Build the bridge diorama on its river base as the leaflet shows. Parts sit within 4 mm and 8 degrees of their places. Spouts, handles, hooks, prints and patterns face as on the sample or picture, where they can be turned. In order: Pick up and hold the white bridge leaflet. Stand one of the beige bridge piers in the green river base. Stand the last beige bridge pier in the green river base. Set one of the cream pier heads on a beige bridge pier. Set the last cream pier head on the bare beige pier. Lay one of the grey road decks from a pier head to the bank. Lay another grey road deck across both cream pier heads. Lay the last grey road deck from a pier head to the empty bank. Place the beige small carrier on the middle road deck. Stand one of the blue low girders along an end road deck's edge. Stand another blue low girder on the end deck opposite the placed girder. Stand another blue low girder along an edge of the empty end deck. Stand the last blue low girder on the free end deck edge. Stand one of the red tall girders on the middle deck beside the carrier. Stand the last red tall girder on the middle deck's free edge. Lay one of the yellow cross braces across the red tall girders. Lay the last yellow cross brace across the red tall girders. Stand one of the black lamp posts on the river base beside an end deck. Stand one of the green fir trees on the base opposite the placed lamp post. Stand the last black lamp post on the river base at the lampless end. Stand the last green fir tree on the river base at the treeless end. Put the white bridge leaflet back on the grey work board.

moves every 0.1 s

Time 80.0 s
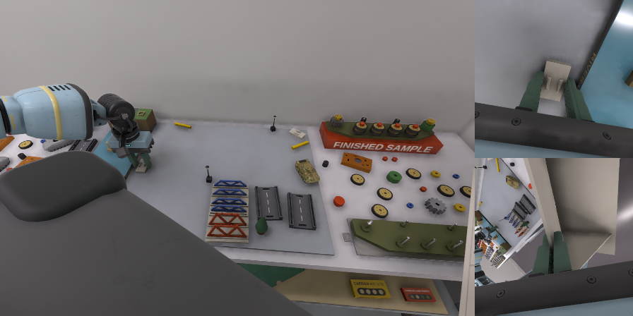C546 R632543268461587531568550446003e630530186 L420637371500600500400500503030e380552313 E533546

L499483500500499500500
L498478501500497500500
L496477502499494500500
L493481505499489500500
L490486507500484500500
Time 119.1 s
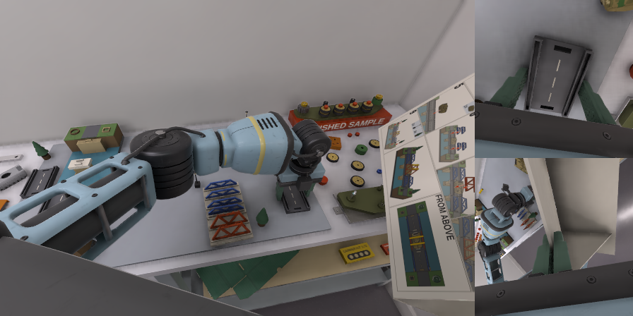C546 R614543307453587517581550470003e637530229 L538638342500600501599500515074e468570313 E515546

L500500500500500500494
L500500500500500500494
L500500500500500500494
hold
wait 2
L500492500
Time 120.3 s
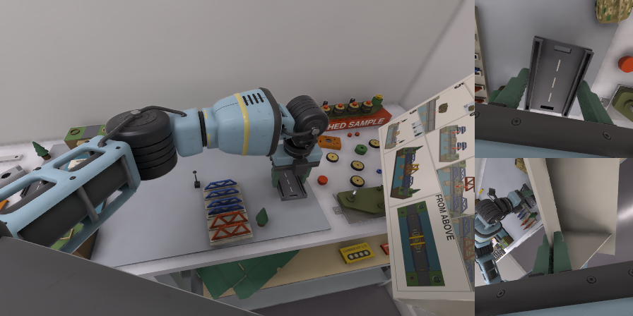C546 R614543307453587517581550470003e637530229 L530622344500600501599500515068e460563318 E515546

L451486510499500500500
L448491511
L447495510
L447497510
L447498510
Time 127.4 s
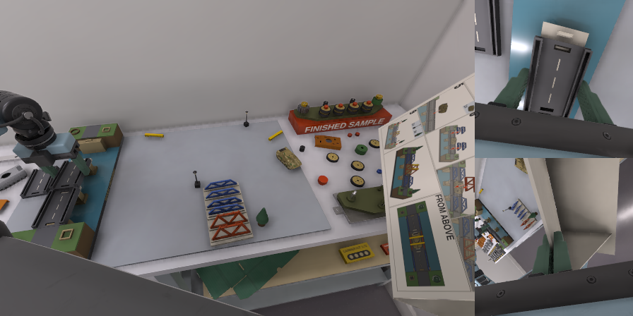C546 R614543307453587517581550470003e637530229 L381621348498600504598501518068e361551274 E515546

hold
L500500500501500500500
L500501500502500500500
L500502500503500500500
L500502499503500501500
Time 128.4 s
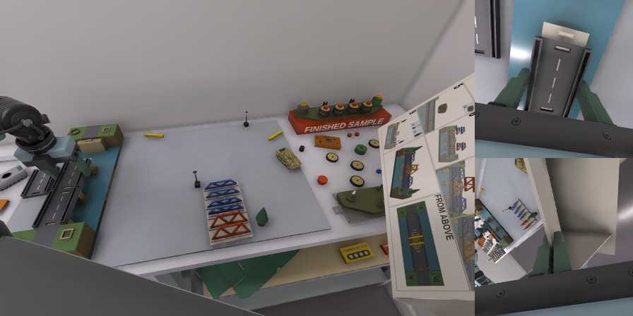C546 R614543307453587517581550470003e637530229 L381622349497599510598501518068e360551273 E515546

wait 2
L500503499
L500501499500500499511
hold
L500500500
hold
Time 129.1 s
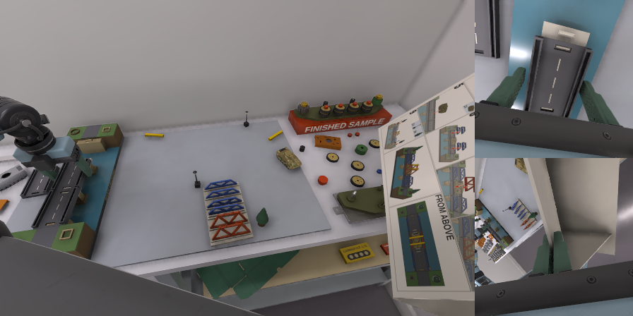C546 R614543307453587517581550470003e637530229 L381622348498599510598501518079e360551272 E515546

L500498500
L500492500
L500485501
L497483502
L491484504500500500504
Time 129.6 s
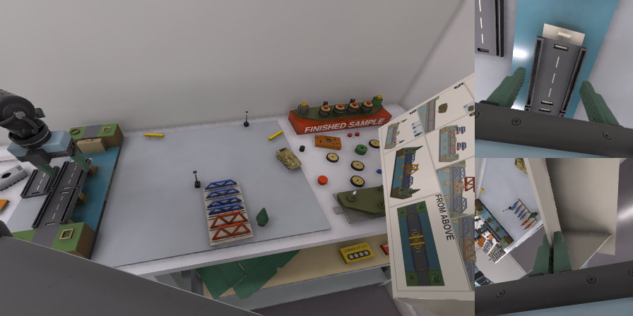C546 R614543307453587517581550470003e637530229 L381617349498599510598500518079e360550271 E515546

L477490511499499500500
L464497519498499500500
L456503521497499500500
L452506519497498499500e510503520
L453508509497497499500
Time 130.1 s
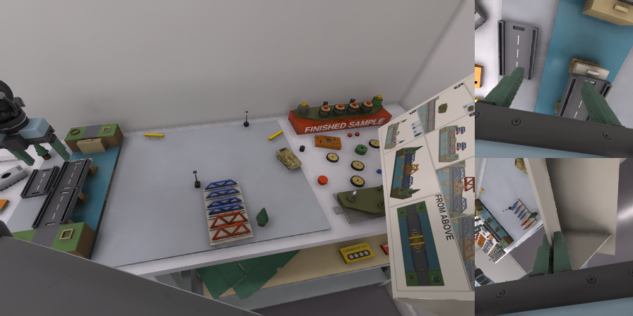C546 R614543307453587517581550470003e637530229 L361616357499600505598500521083e363552278 E515546

L458510499497497500500
L468521490497498500500
L479527489498499500500
L489526493499499500500
L497520498
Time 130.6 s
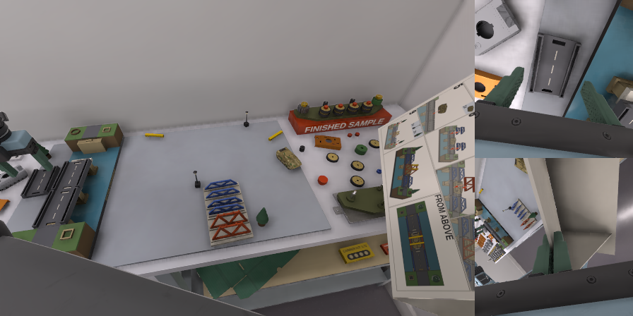C546 R614543307453587517581550470003e637530229 L346627354500600501597499524083e365555281 E515546

L499511499
hold
L500500500
hold
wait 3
L499499500
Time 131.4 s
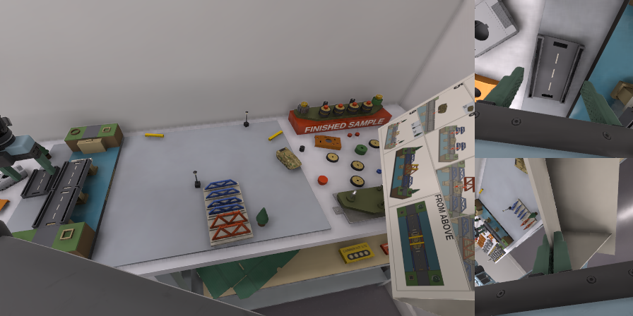C546 R614543307453587517581550470003e637530229 L346629354500600501597500524083e365555282 E515546

hold
hold
hold
L500505499
L500509499499500500500
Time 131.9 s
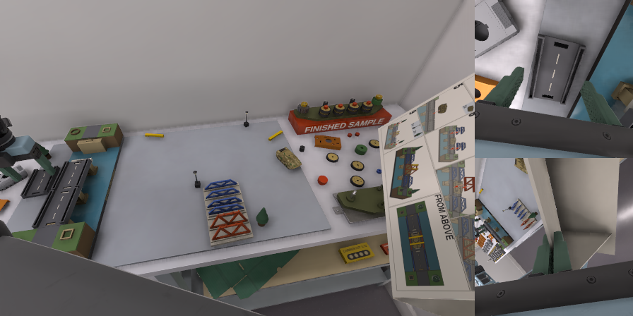C546 R614543307453587517581550470003e637530229 L346630354500600501597500524083e365556282 E515546

L500514499
L501516499
L501514499500501500500
L500509500
L499504500
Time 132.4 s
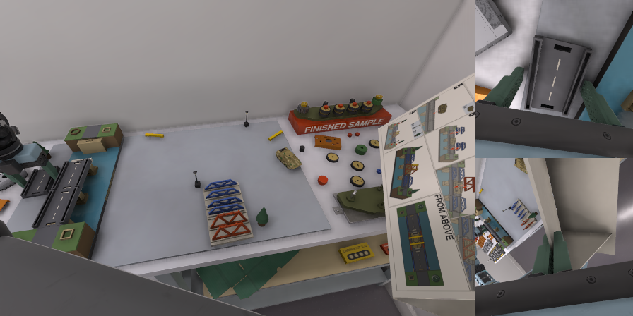C546 R614543307453587517581550470003e637530229 L346637353500600500597500523083e367558284 E515546

hold
L500500500
L500500500500500500494
hold
L500500500500500500494
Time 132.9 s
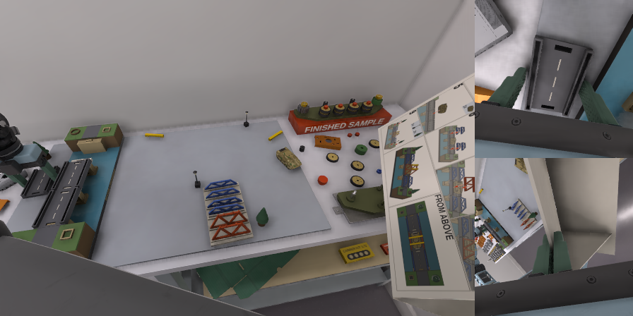C546 R614543307453587517581550470003e637530229 L346637353500600500597500523071e367558284 E515546

hold
L500500500500500500494
hold
L500500500500500500494
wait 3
L500494500
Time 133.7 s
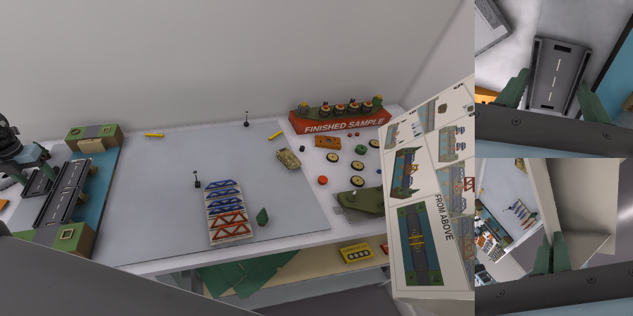C546 R614543307453587517581550470003e637530229 L346637353500600500597500523068e367558284 E515546

L500486500
L501474501
L504464503
L514462509
L524466516500502500500
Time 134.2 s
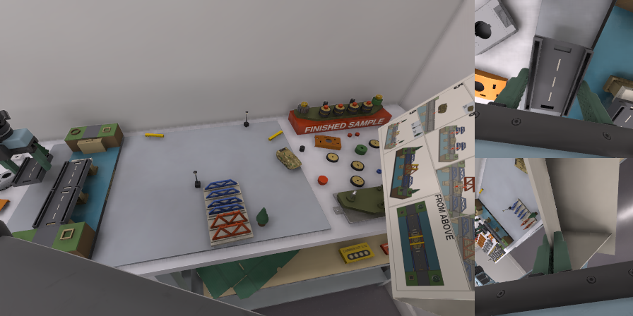C546 R614543307453587517581550470003e637530229 L349623355500600500597500524068e365554282 E515546

L532473522
L536478525500502500500
L539484527500503500500
L538489526
L534498523500502500500e519499523
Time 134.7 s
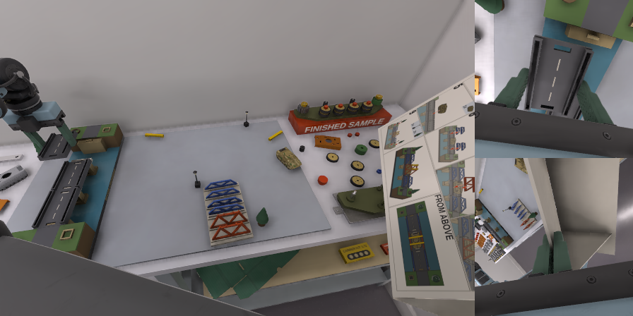C546 R614543307453587517581550470003e637530229 L368612369500600500598500519068e373554293 E515546

L527507518
L516512511500501500500
L506513504
L501508501
hold
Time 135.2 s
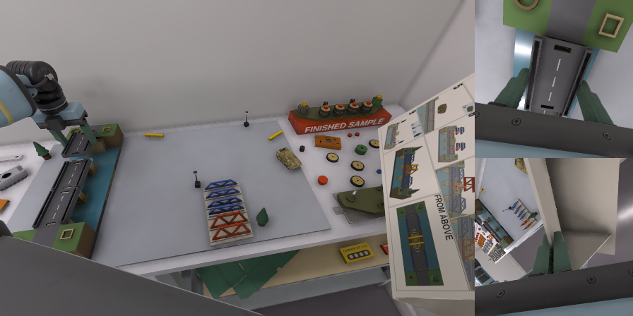C546 R614543307453587517581550470003e637530229 L376617374500600500598500518068e378555298 E515546

hold
hold
L501504499
L501508499
L500510499
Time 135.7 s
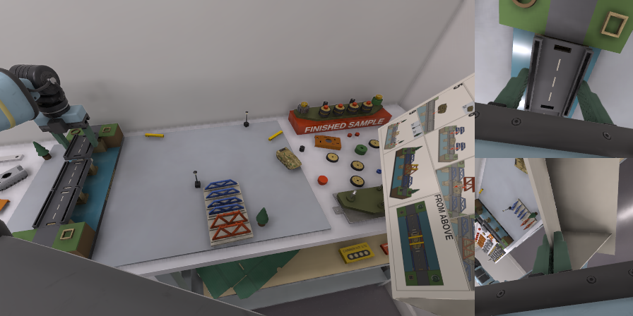C546 R614543307453587517581550470003e637530229 L377620374500600500598500518068e378556298 E515546

L500510500
L500511500
L500510500
L500506500
hold
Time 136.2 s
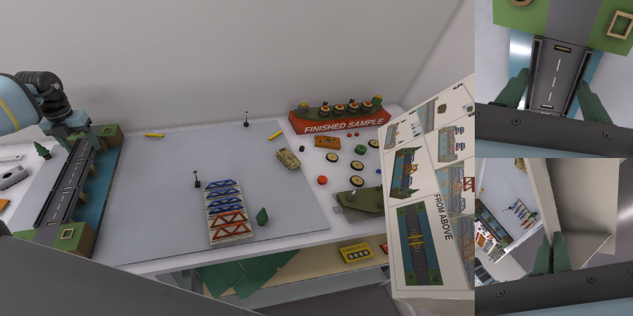C546 R614543307453587517581550470003e637530229 L376623375501600500598499518068e379557299 E515546

L500506500
hold
hold
L500503500
L500501500500501500511
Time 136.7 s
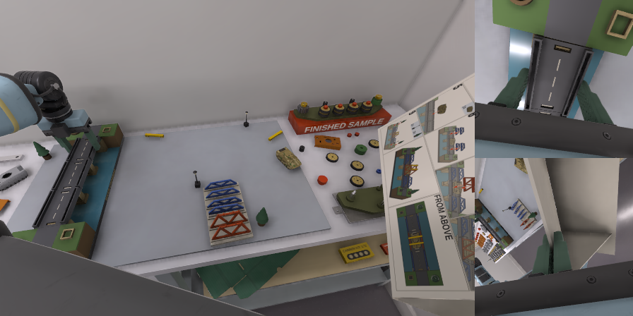C546 R614543307453587517581550470003e637530229 L377623374501600500598499518068e379557299 E515546

L500500500
hold
hold
L500498500
L500492500
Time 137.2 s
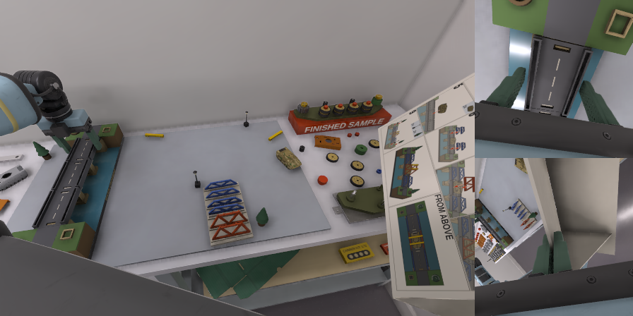C546 R614543307453587517581550470003e637530229 L377622374501600500599499517079e379557298 E515546

L500486500
L502483500500501500500
L505483500500503500494
L513488501500508500500
L520494502500513500494
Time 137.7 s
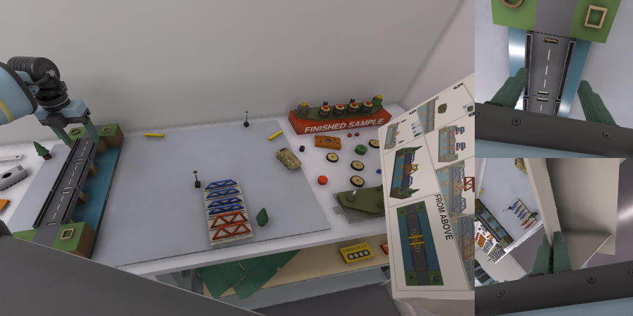C546 R614543307453587517581550470003e637530229 L381614375501600500600499508067e378554298 E515546

L526498502500516500500
L528500502500518500493
L529501501500519500500
L529502501500518500500
L529502502500518500500
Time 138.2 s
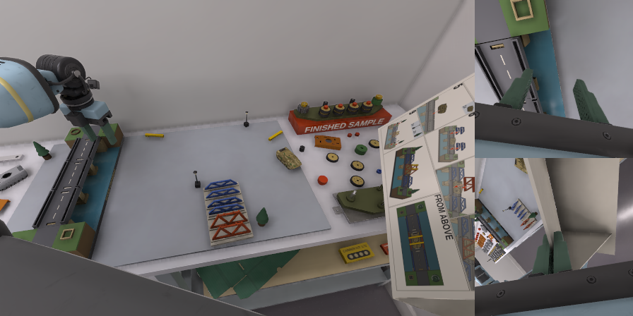C546 R614543307453587517581550470003e637530229 L396614376500600500597500474060e381555301 E515546

L528502502500518500500
L529502502500519500500
L528502502500518500500
L528502502500518500500
L528502502500518500500
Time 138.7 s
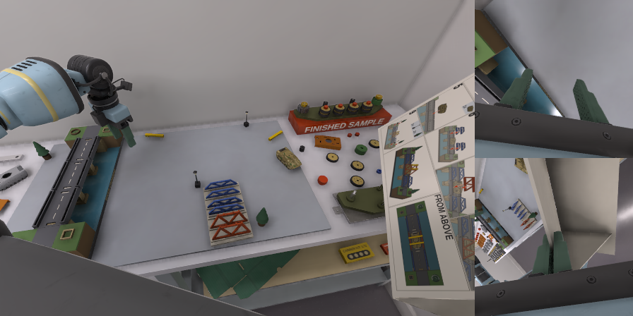C546 R614543307453587517581550470003e637530229 L412616377500600499581500442060e386556305 E515546

L529502502501518500500e511498509
L529502502501518500500
L529501502500519500500
L528502502500519500500
L528502502500518500500
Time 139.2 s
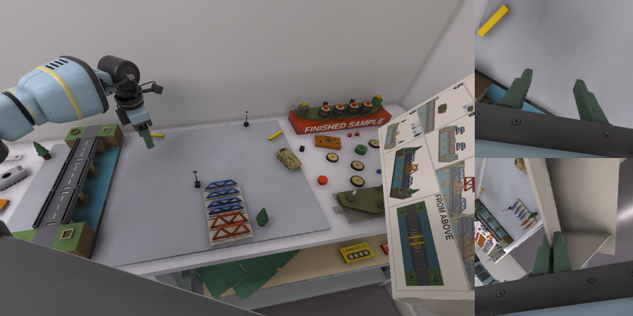C546 R614543307453587517581550470003e637530229 L428617378500600500556500417060e393556310 E515546

L529502502500518500500
L528502502500518500500
L528502502500518500500
L528502502500518500500
L529501502500518500500
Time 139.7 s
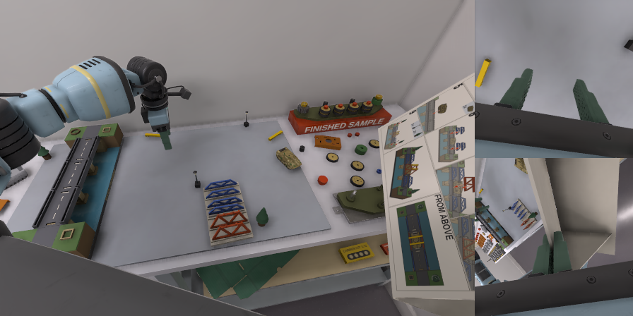C546 R614543307453587517581550470003e637530229 L444618380500600499524500403060e403557315 E515546

L529501502500518500500
L529502503501518500500
L528502503501518500500
L528502502500518500500
L528502502500518500500
